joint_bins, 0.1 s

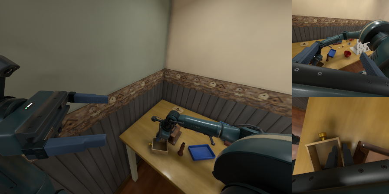R joints 27 57 -47 102 -115 65 -24, 437 -268 42, 19 27 -94, 84 -54 1, 15. L joints 40 -8 -6 133 87 -105 172, 290 -14 468, -14 -97 -22, -99 15 -2, 110. Torso joints 466. Base. Camera 111 -37 614, 77 -34 -54, -41 -91 0

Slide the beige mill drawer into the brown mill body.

130 131 129 134 128 132 132 34 128 128 128 128 128 128 128 255 128 128 128 128
